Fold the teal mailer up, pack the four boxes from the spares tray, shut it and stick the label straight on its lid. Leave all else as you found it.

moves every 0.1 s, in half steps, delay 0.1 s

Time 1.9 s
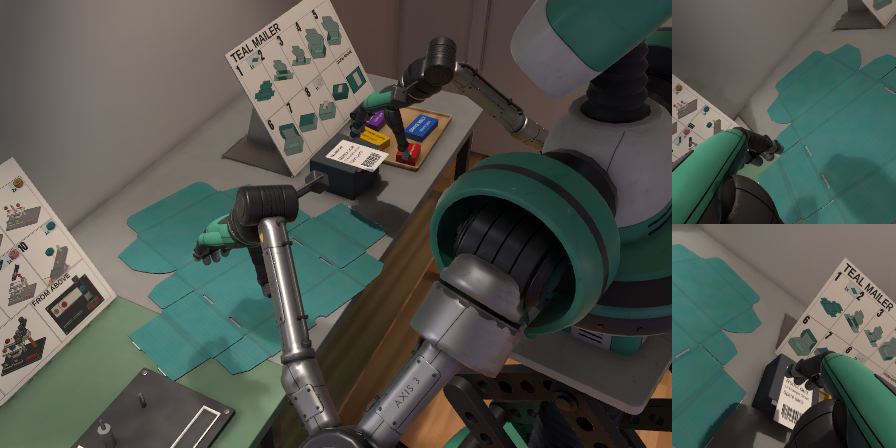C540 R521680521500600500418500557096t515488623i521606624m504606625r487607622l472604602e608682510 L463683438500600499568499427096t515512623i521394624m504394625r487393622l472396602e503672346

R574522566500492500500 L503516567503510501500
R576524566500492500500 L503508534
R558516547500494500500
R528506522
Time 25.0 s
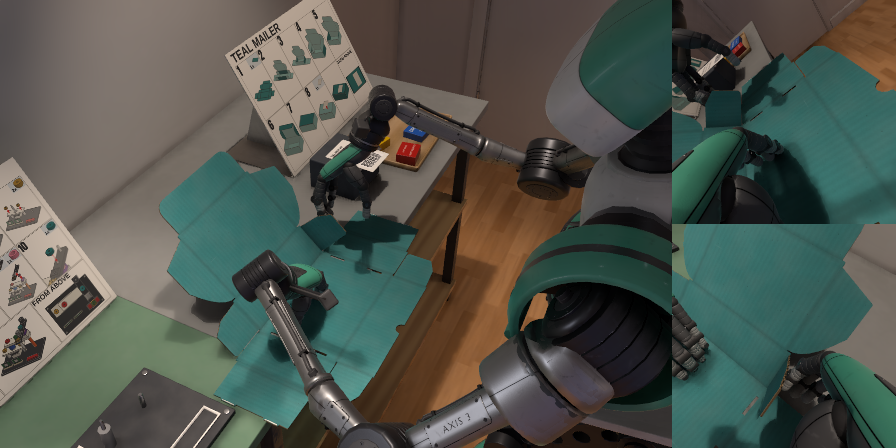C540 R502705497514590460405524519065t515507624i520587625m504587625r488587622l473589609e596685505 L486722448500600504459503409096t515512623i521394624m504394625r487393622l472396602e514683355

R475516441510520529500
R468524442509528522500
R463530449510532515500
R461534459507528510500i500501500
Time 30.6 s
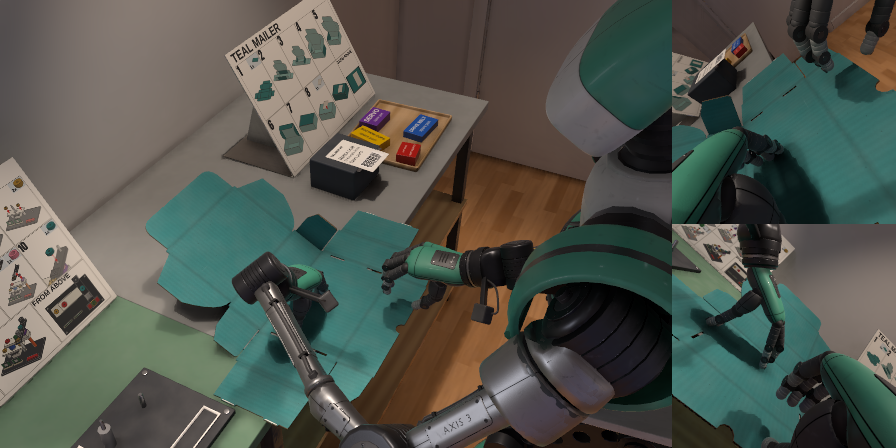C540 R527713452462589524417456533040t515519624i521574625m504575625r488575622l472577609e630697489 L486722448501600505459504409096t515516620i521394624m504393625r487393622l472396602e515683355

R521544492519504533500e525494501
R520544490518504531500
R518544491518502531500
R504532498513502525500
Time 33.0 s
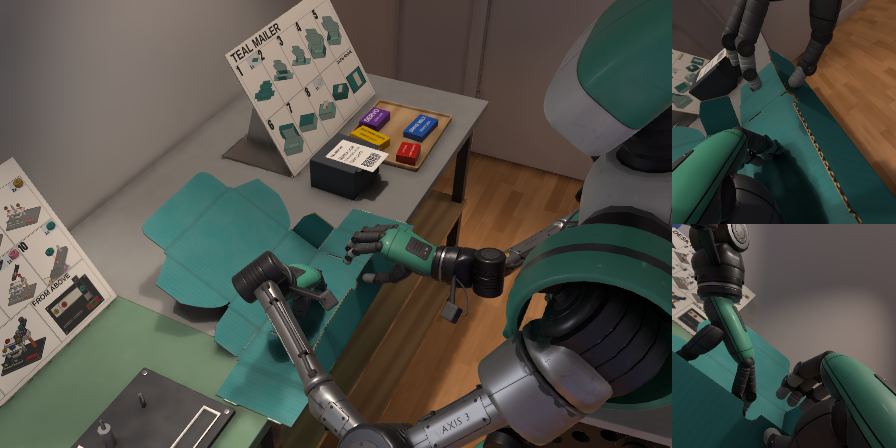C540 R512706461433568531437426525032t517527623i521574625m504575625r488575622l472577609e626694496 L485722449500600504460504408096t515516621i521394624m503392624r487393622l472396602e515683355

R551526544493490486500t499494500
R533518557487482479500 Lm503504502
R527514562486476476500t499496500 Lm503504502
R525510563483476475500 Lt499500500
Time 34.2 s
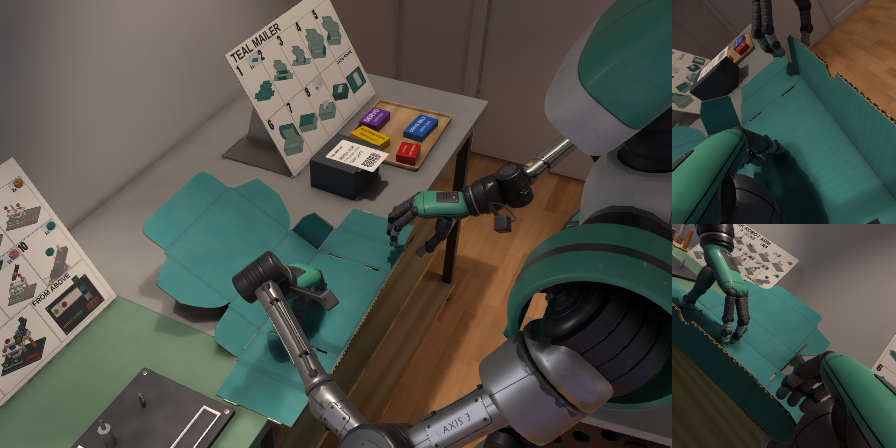C540 R532714486456589496411456512039t515520624i521574625m504575625r488575622l472577609e643649525 L485722449500600505461504408096t515516620i521394624m504392625r487393622l472396602e515683355

hold
Lm503507502
R499500498
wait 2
R494498505 Lm504507502
R463490525500498496500 Lm504508502
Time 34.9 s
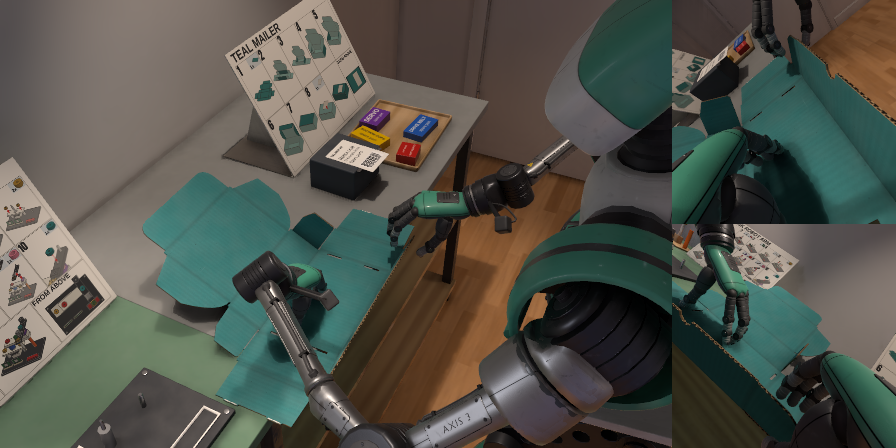C540 R532713485455589496411456512039t515520624i521574625m504575625r488575622l472577609e643649525 L485722449500600505461504408096t515516620i521394624m504393625r487393622l472396602e515683355

R429478541501496493500
R406468523500494496500e445542506
R404468492501494497500e428552503
R418478463494486496500
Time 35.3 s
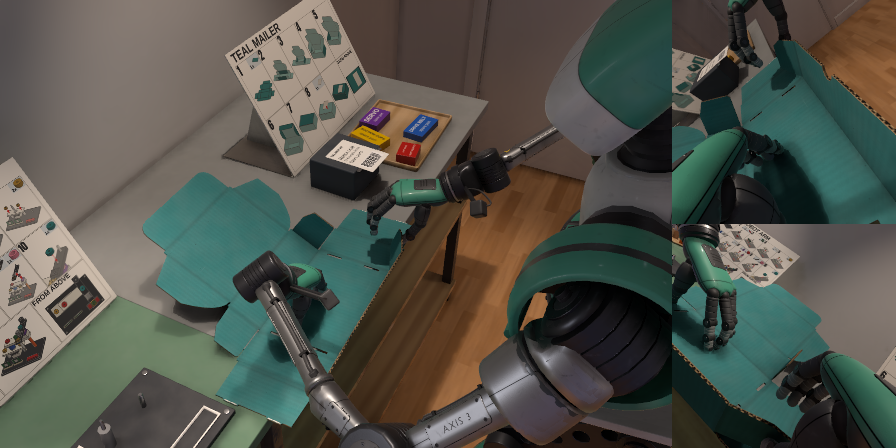C540 R520710490459591495409459510041t515518624i521574625m504575625r488575622l472577609e637654526 L485722449500600504461504408096t515517620i521394624m504393625r487393622l472396602e515683355

R439490446487478493500 Lm503508503
R459500442483474488500
R476506443482472482500t500503500
R490512445482474478500 Lt498499500
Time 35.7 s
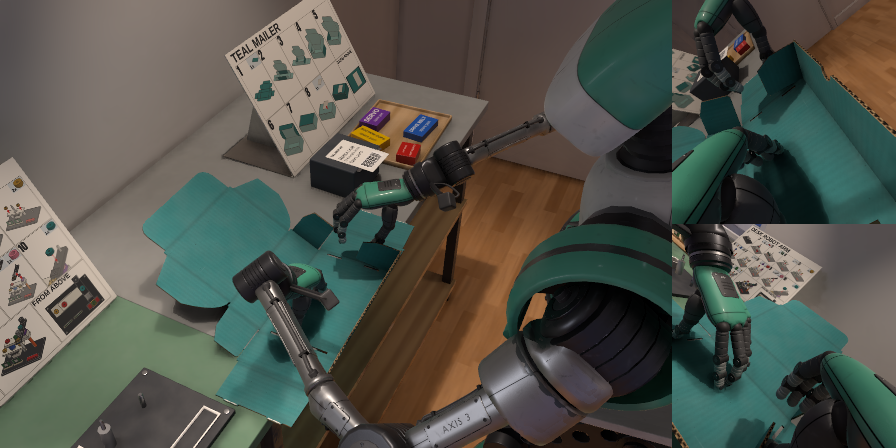C540 R507707480465592484407464500041t514518624i521574625m504575625r488575622l472577609e623660526 L485722449500600505461504408096t515517620i521394624m504393625r487393622l472396602e515683355

R500516446485476479500t501502500
R512518453490484485500 Lm503509503
R520516461496494493500 Lt499500500
R517510476
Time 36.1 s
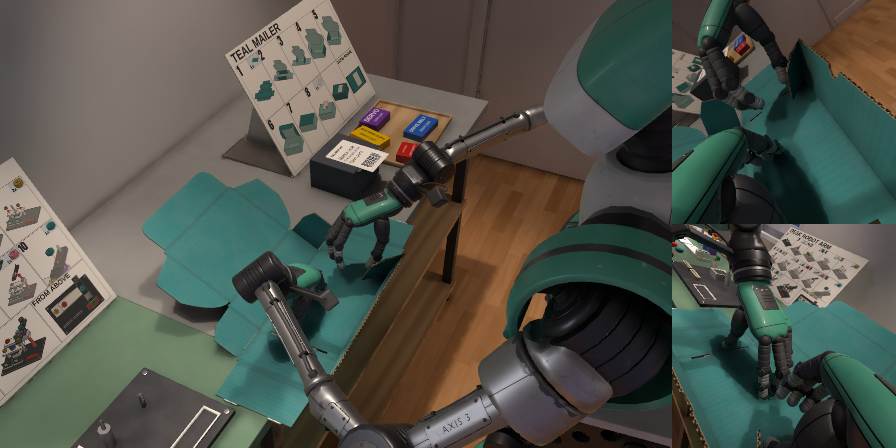C540 R508710469482594470404477487039t514520624i521574625m504575625r488575622l472577609e614660527 L485722449500600505460504408096t514517620i521394624m504393625r487393622l472396602e515683355

R504502496500502500500t502500501
R487488527503506505500 Lm503510502
R479478551505510511500t502499501
R483476556507516514500
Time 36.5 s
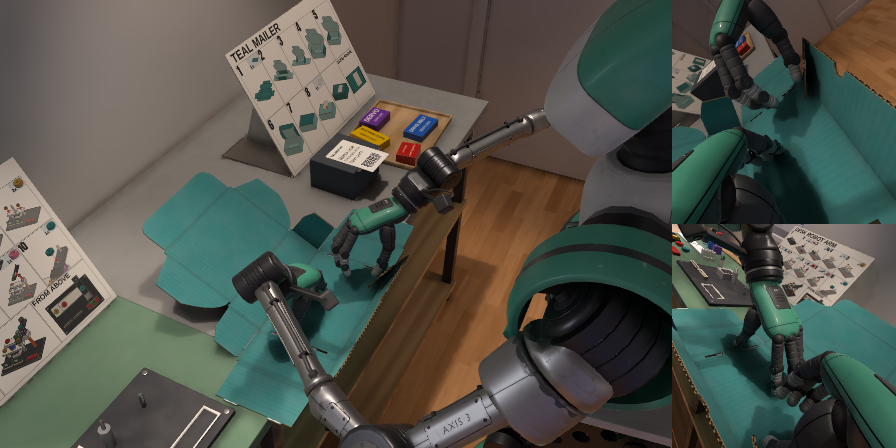C540 R509710468481594471404476488038t516521625i521574625m504575625r488575622l472577609e615661526 L485722449500600505460505408096t514517620i521394624m504393626r487393622l472396602e515683355

R498482548509520518500t500499500
R514488545513522516500t499499499
R523492546513522513500
R528494551516524510500
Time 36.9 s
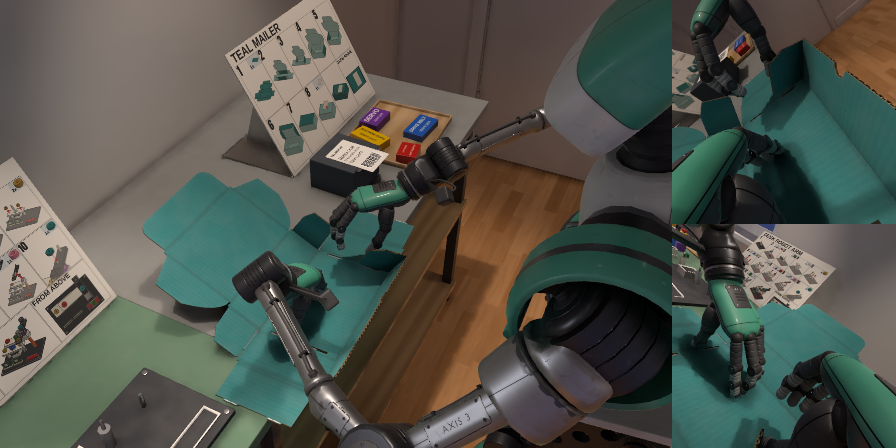C540 R508706478467592480406466498039t516520625i521574625m504575625r488575622l472577609e622659527 L485722449500600505460505408096t514517620i521394624m504393625r487393622l472396602e515683355

R531496547515522508500
R521496532512514505500
Lt500499500
R499502503500502500500 Lm504510502
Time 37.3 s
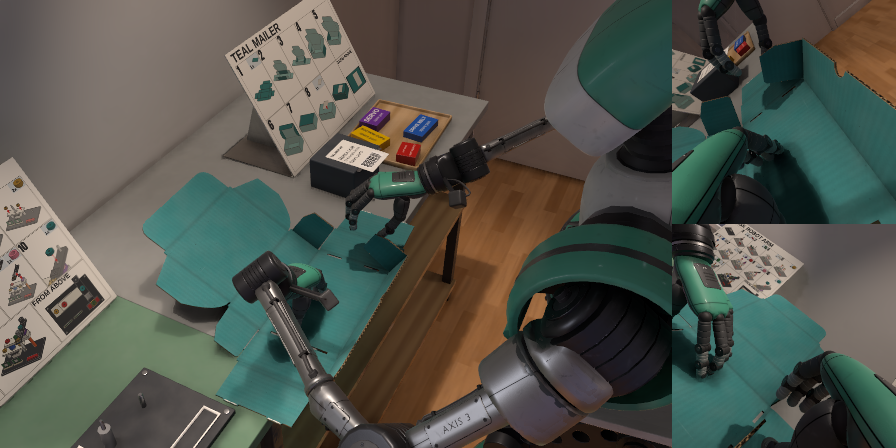C540 R513704488459591495409460508040t515519624i521574625m504575625r488575622l472577609e631657526 L485722449500600505460505408096t514517620i521394624m504393625r487393622l472396602e515683355

hold
Lt500500501
R500500500501496497500t500497500i500503500m500503500r500503500l500503500
R507492501504482491500t500491500i500509500m500509500r500509500l500509500
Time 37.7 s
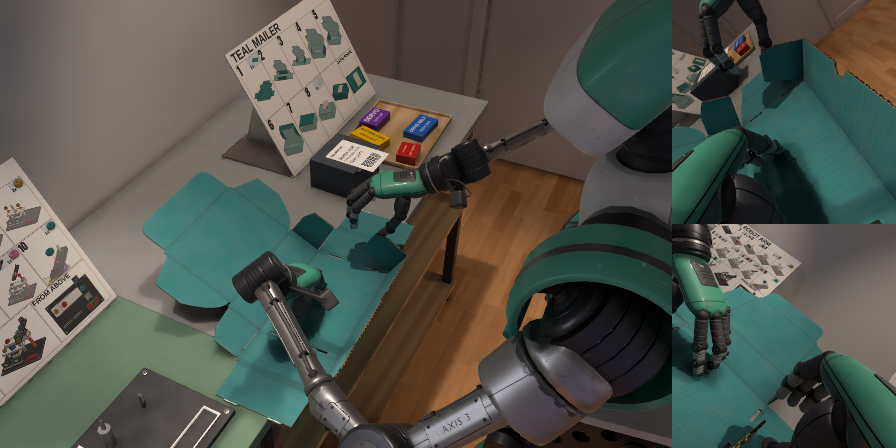C540 R513705488459591495409460509040t515519624i521574625m504575625r488575622l472577609e631657526 L485722449500600505460505408096t514517620i521394624m504393625r487393622l472396602e515683355

R517484503510468484500t500488500i500512500m500511500r500512500l501509500
R522478504511460481500t500491500r500509500 Lt500498500m503510502
R521478503510458479500
R511478504512456478500l500501500
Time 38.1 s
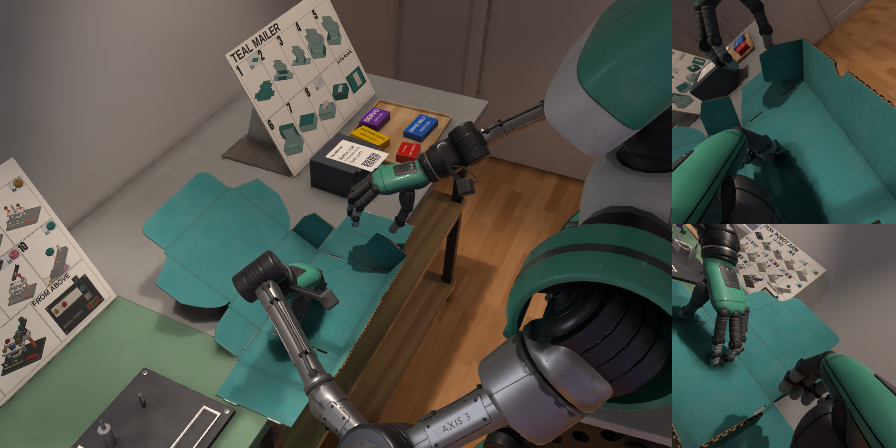C540 R517702488469595494406468489061t515509624i521585625m504585625r488586622l473586609e631649529 L485722449500600505460504408096t514518620i521394624m504393625r487393622l472396602e515683355

R495480503512456480500 Lt500499500
R465484506512456480500l500501500
R440486506513456482500l500501500e405522503 Lt500500501
R427486506516456483500l500502500
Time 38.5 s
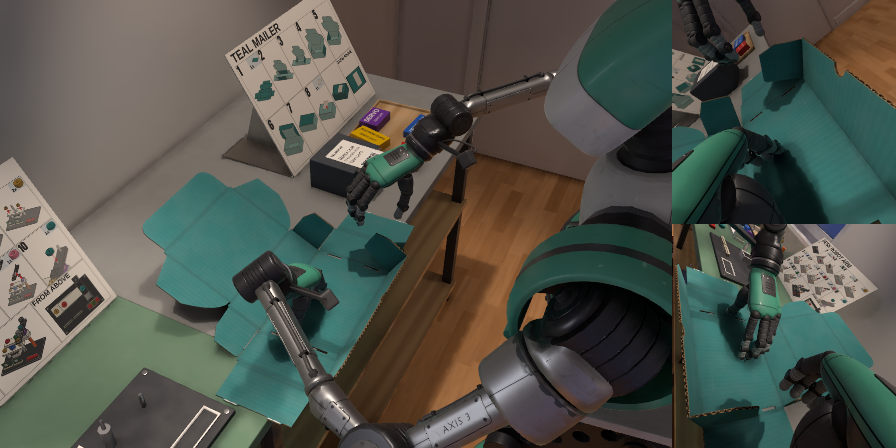C540 R517698490484599495410484459063t515507624i521586625m504586625r488587622l473587609e624647530 L485722449500600505460504408096t514517620i521394624m504393625r487393622l472396602e515683355

R425486507516456483500
R426486508516456483500 Lm503510503
R426486508517456485500
R427486506517458485500
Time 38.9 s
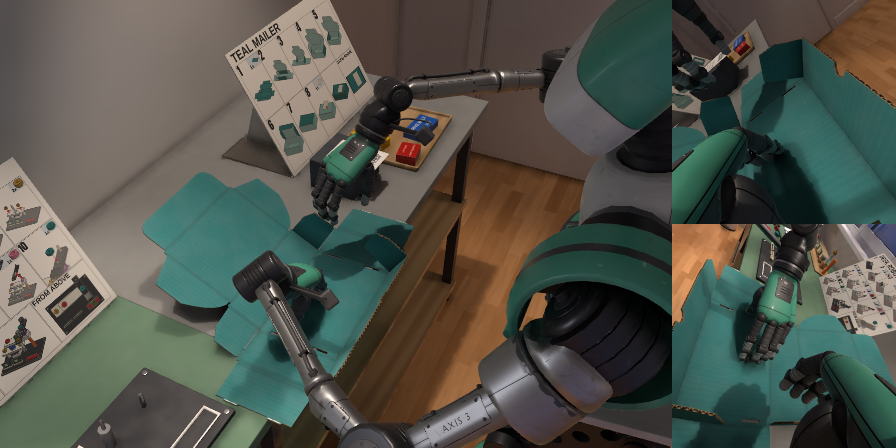C540 R502695491497600503427500431063t515507624i521586625m504586625r488587622l473589609e601651528 L485722449500600505460504408096t514518620i521394624m504393625r487393622l472396602e515683355

R431488506515460486500 Lt501498500
R455492505511474490500 Lm503511503
hold
Lt500499500
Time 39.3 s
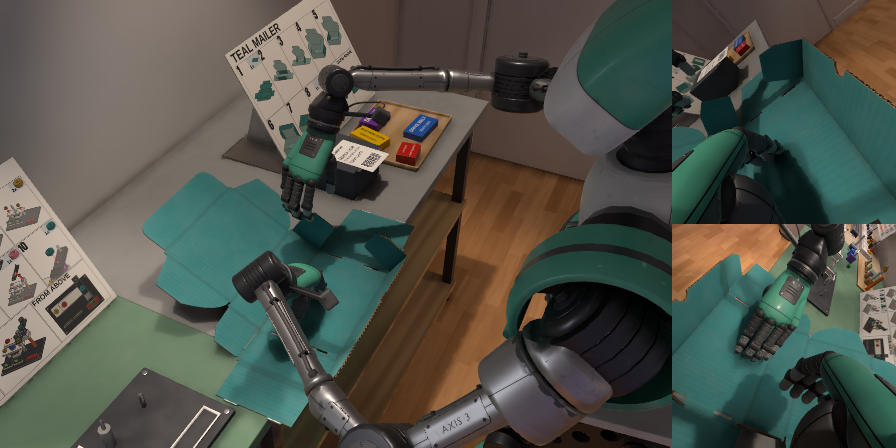C540 R490693492505599513449514415063t515507624i521586625m504586625r488587622l473589609e579649520 L485722449500600505460504408096t515517620i521394624m504393625r487393622l472396602e515683355

hold
hold
Lm503511502
R499514503
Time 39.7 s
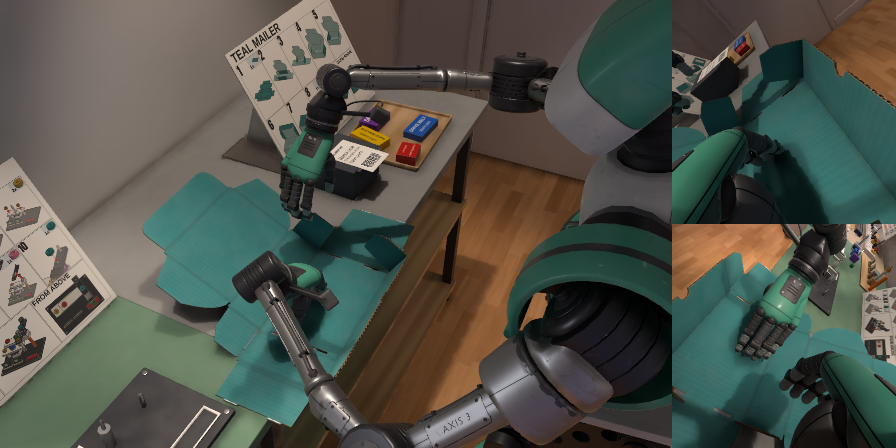C540 R490693492504599514449514415063t515507624i521586625m504586625r488587622l473589609e579649520 L485722449500600505460505408096t515517620i521394624m504393625r487393622l472396602e515683355

R501534506
R503550510
R505554511
R505554509
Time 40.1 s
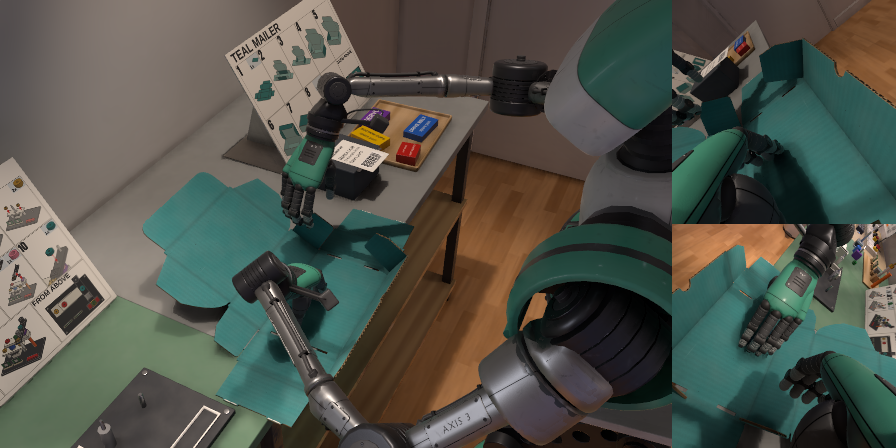C540 R490698493504599514449514415063t515507624i521586625m504586625r488587622l473589609e580651520 L485722449500600505460505408096t515517620i521394624m504394625r487393622l472396602e515683355

R502550508e506512499
R501540506
hold
hold
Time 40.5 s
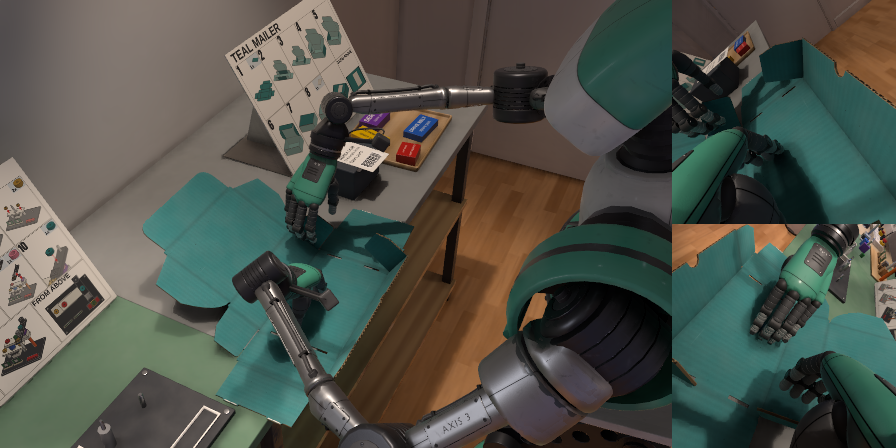C540 R491708495505599514449514415063t515507624i521586625m504586625r488587622l473589609e581654519 L485722449500600505460505408096t515517620i521394624m504394625r487393622l472396602e515683355

hold
hold
Rt502517500i500487500m500489500r500512500
Rt502521502i502493502m499493503 Lm502511502
Rt503528498i502484498m500485496r500511499
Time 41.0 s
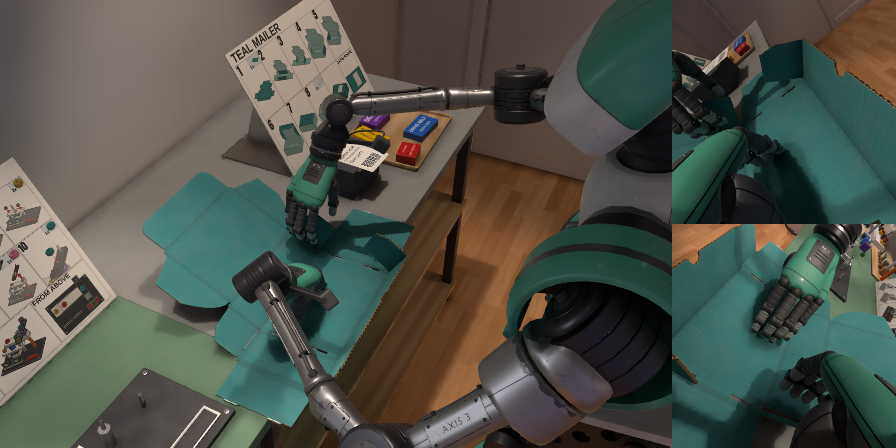C540 R491709495504599514449514415059t515510624i521584625m504584625r488589622l473589609e581654519 L485722449500600505460505408096t515517620i521394624m504394625r487393622l472396602e515683355

Rt503527496i501484497m500485495r500508500
Rt504528493i499484497m500485495r500506500
Ri499485495m500486494r500505500 Lm503511503
Ri499485494m501487494r500504500
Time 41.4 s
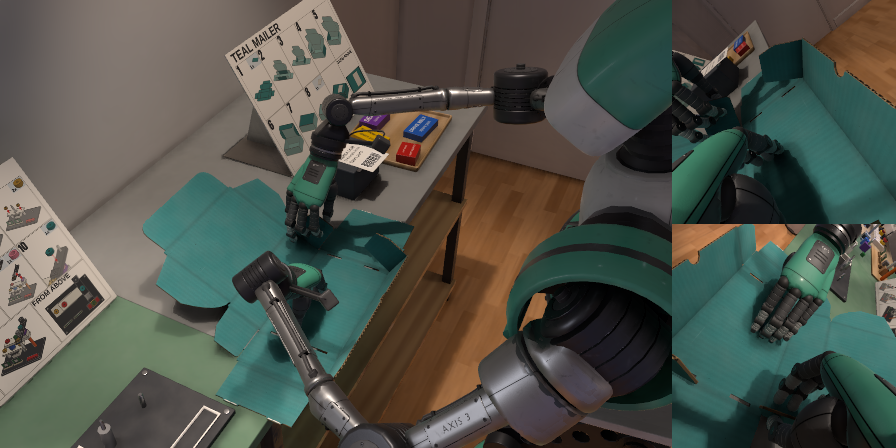C540 R491709495504599514449514415006t519543622i522564623m504566621r487603622l473589609e581654519 L485722449500600505460504408096t514517620i521394624m504393625r487393622l472396602e515683355

Rt501511495i499485494m501487493
Rt501517491i498486493m501487492
R498502501t500521490i498486493m500487492
Rt500525487
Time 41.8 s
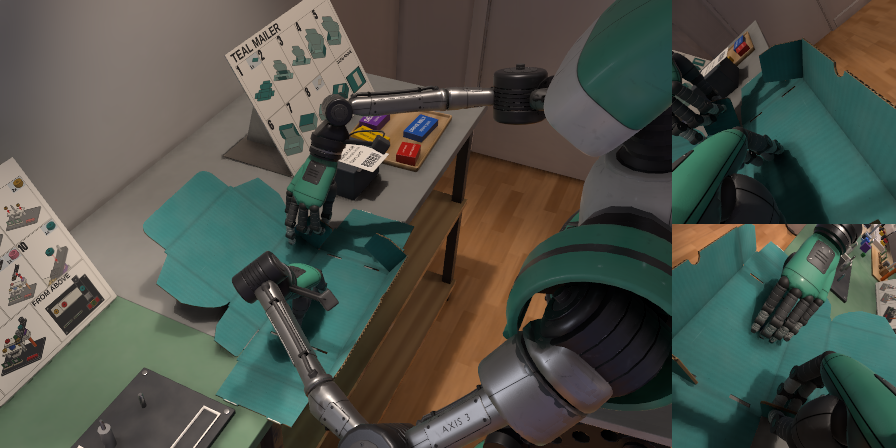C540 R491709495504599514449514415000t520545622i522558622m504561620r487607622l473589609e581655519 L485722449500600505460505408096t515517620i521394624m504393625r487393622l472396602e515683355

Rt500526487
Rt501526487
hold
hold
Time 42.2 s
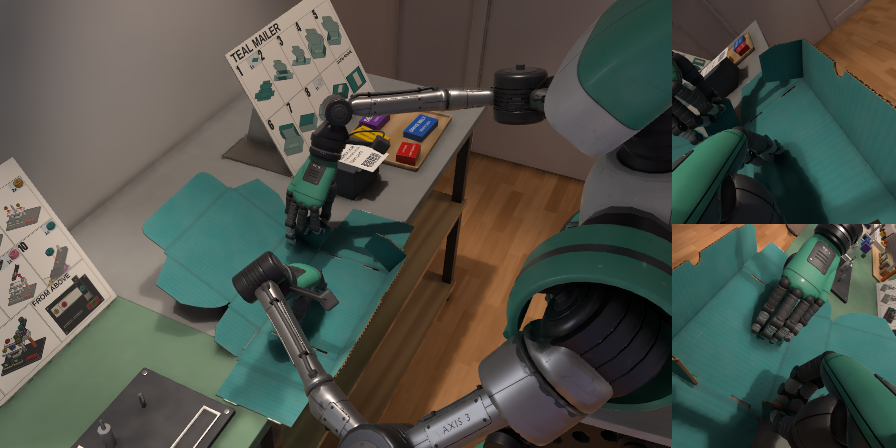C540 R491709495504599514449514415000t518547622i522558621m503561619r487607622l473589609e581655519 L485722449500600505460505408096t514517620i521394624m504393625r487393622l472396602e515683355

R509504500502494499500 Lm503512503
R521508498504488498500
R528512493505490497500
R529516492506496495500
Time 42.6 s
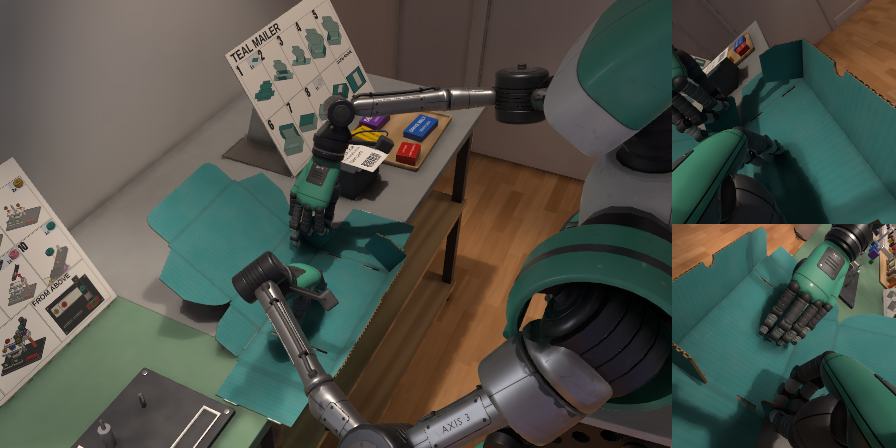C540 R493709494503599515454515412000t518546623i522558621m503561618r487607622l473589609e582655520 L485722449500600505460505408096t515517620i521394624m504393625r487393622l472396602e515683355

R527520491506500495500 Lm503512502
R525522492506502495500
R523526493506502495500
R523528493505502493500
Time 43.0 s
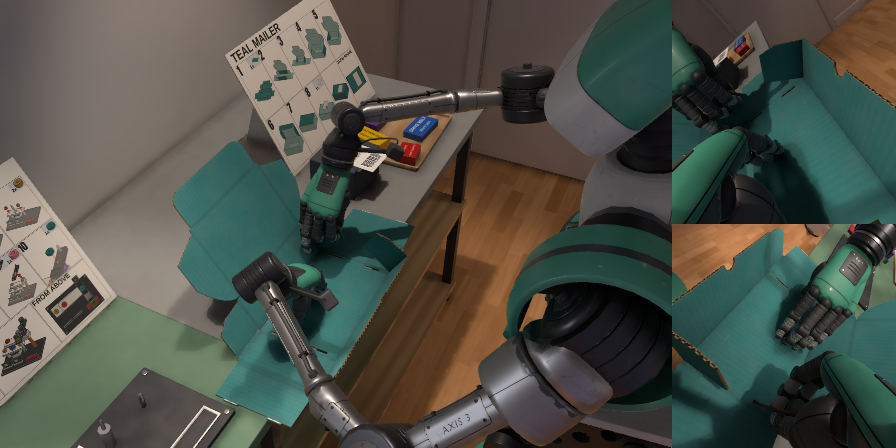C540 R498711492505598520456520413000t516545623i522556620m503559616r487607622l473589609e585655521 L485722449500600505460505408096t514517620i521394624m504393625r487393622l472396602e515683355

R520532495507502492500
R518534495507502492500i499489495m501490497
R511534499506502495500t505528485i499490495
R506534504504502496500 Lm503513502
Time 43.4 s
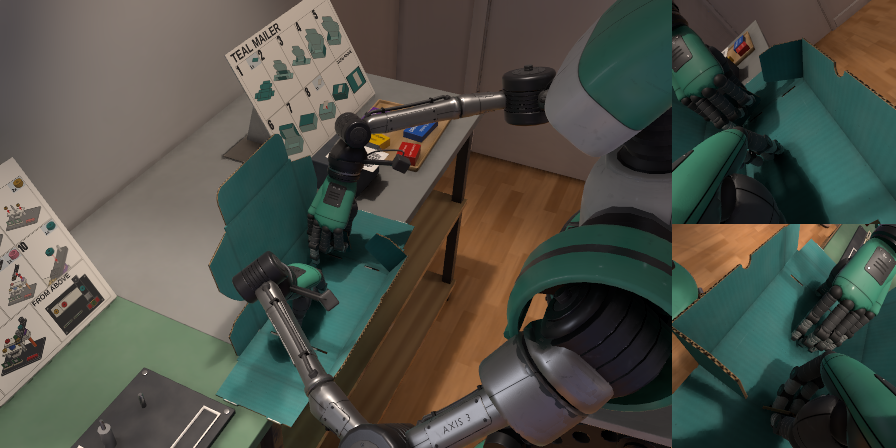C540 R502716490507597525457525414000t515544623i522556620m503559615r487607622l473589609e586656521 L485722449500600505460505408096t514517620i521394624m504393625r487393622l472396602e515683355

R501532506504502496500
R499532507504502494500 Lt501500500
R497528508
Lt502500501
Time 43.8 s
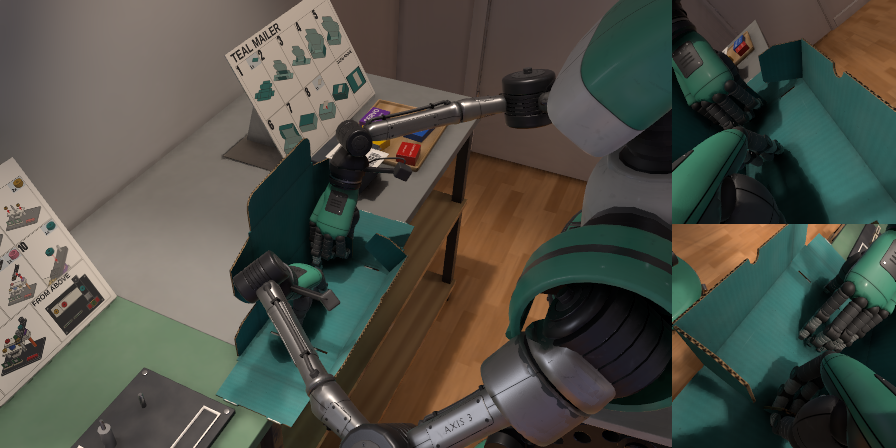C540 R502718489508596526457527414000t516544624i522556620m503558615r488606622l473589609e586657521 L486722449500600505460504408096t514517620i521394624m503394625r487393622l472396602e515683355

R499526512504504494500r500502499 Lt502499501
R499526512r500503499
Rr499504499 Lm504512503
Rr499505499
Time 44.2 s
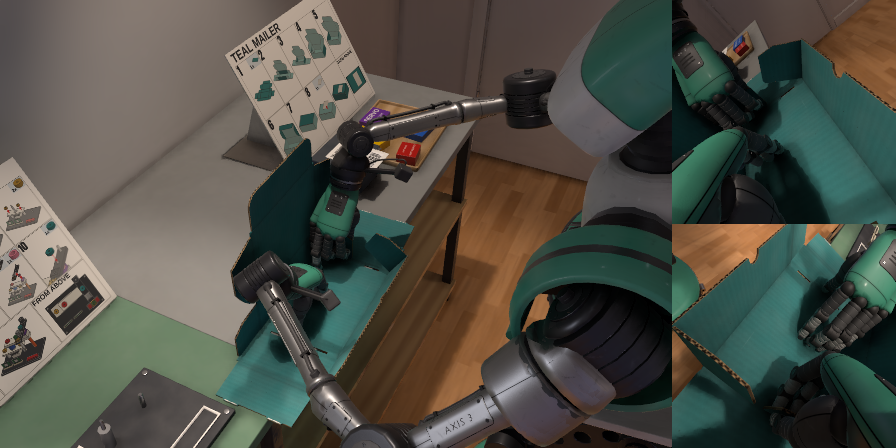C540 R502718489507596526456527414000t516544624i522556620m503558615r488606621l473589609e586657521 L486722449500600505460504408096t515517620i521394624m504394625r487393622l472396602e515683355

L500518496t501493503i500503501m502510502r500503500l500502501
L499480498490498498500t500486504i500508501m501511500r500508500l500506503
L498442496491492500500t500483504i500511501m500512500r500512500l500508504
L491432478494474501500t500485502i500513500m499509499r500512500
L488454450496458500500i500511500m499510500r500512500l500504502
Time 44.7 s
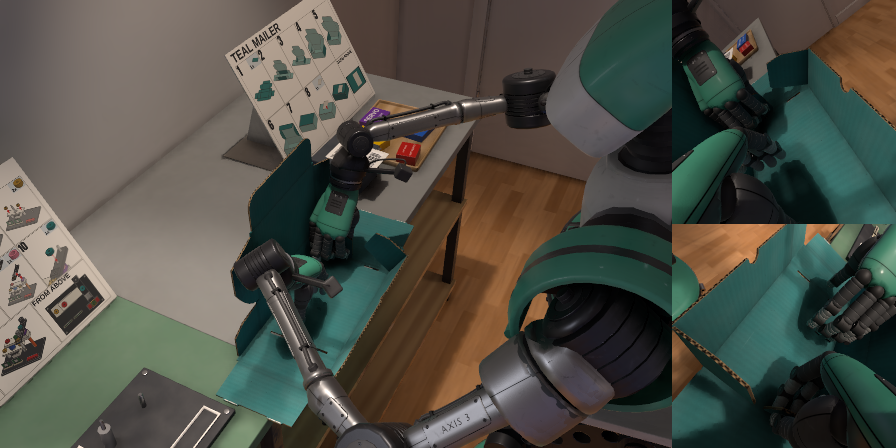C540 R502718489507596526456527414000t516544624i522556620m503558615r488606621l473589609e586657521 L486714448500600502464502407084t515503624i521404625m504405625r488403622l472402606e513682355

L485474431499448498500i500512500m500512500r500512500l501507503
L483476430500448496500t500498498i500511500m500512500r500512500l501512503
L476484434499450489500t500493500i500505500m500505500r500505500
L467492438502452481500t500494500i501500500m500501500r500504500
